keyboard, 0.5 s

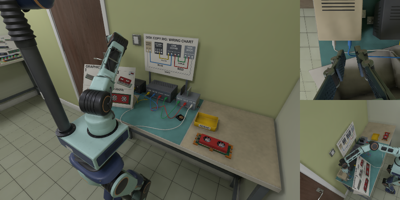R -295 527 1195, 1 100 4, 96 1 -27, 24. Base. Camera 1527, -1 56 83, 100 2 0

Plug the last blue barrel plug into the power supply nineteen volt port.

> d19 r27 s16 i4 q34 j1 z6
